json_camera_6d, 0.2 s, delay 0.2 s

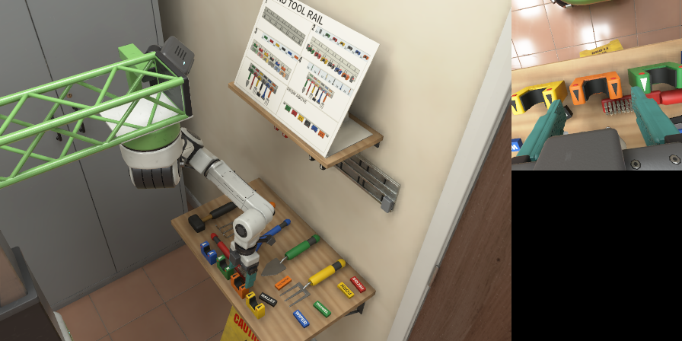R -47 337 1543, -12 79 61, -58 -55 60, 82. Base. Camera 1375, 0 -74 -68
{"arm": {"position": [-0.047, 0.337, 1.543], "rotation": [-0.808, 0.279, -0.519, -0.577, -0.551, 0.602], "gripper": 0.082}, "base": [0.000, 0.000, 0.000]}

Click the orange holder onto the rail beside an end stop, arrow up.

{"arm": {"position": [-0.049, 0.345, 1.547], "rotation": [-0.809, 0.283, -0.515, -0.577, -0.553, 0.602], "gripper": 0.079}, "base": [0.000, 0.000, 0.000]}
